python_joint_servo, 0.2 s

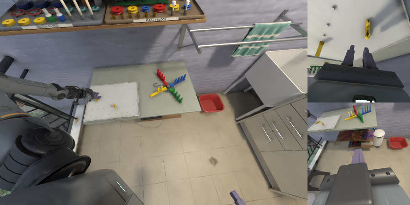R joints -15 114 -56 128 36 28 58, 309 -327 229, 49 76 -43, 84 -55 0, 0. L joints 23 104 -94 95 12 9 76, 253 670 77, 52 0 -86, 22 97 13, 28. Torso joints 510. Base. Camera 209 40 804, 35 29 -89, 63 -77 0
right.servo_j([-0.269, 1.989, -0.982, 2.229, 0.622, 0.481, 1.009])
right.gripper.move(0.000)
left.servo_j([0.399, 1.821, -1.639, 1.661, 0.213, 0.162, 1.326])
left.gripper.move(0.028)
torso.move(0.510)
base.move(0.000, 0.000, 0.000)

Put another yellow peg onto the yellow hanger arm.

left.servo_j([0.414, 1.787, -1.685, 1.577, 0.202, 0.192, 1.564])
